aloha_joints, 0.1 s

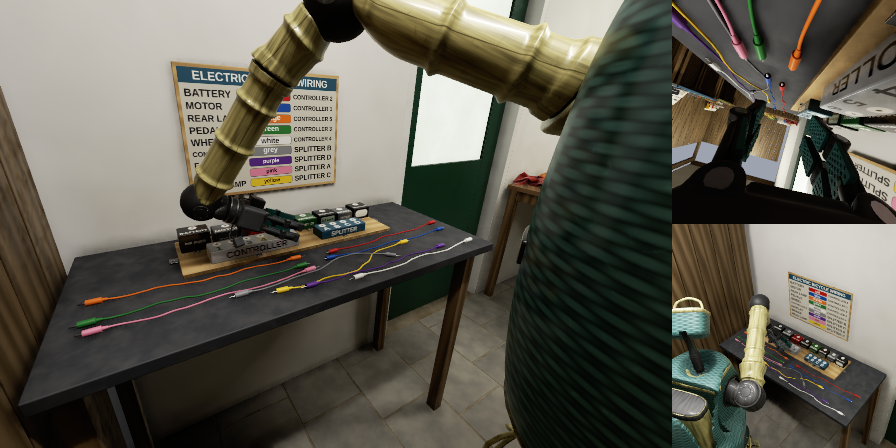R joints 115 -13 13 80 -44 -94 -21, 727 -154 98, -40 -82 -41, 90 -44 -1, 56. Torso joints 655. Base. Camera 194 378 408, 54 -75 -37, -80 -59 3
[2.010, -0.235, 0.220, 1.391, -0.773, -1.649, -0.371, 0.50, 0.655, 0.000, 0.000, 0.000]

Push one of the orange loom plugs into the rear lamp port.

[1.955, -0.234, 0.229, 1.364, -0.831, -1.698, -0.356, 0.50, 0.654, 0.000, 0.000, 0.000]
